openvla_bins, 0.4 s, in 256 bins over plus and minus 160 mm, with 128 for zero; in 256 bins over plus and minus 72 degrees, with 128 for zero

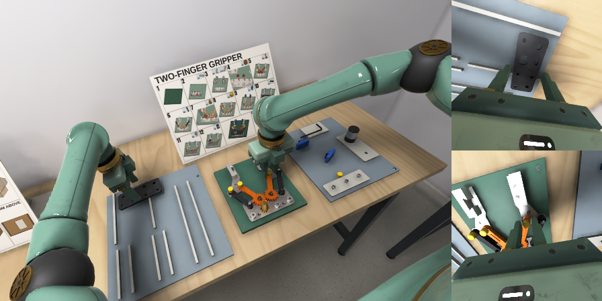R 129 58 640, 10 69 72, 92 -34 19, 21. L -273 112 645, 20 65 74, -39 -64 67, 64. Base. Camera 556, -10 -69 -72

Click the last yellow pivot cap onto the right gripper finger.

151 110 109 128 128 128 57 128 128 128 128 128 128 148 128 128 128
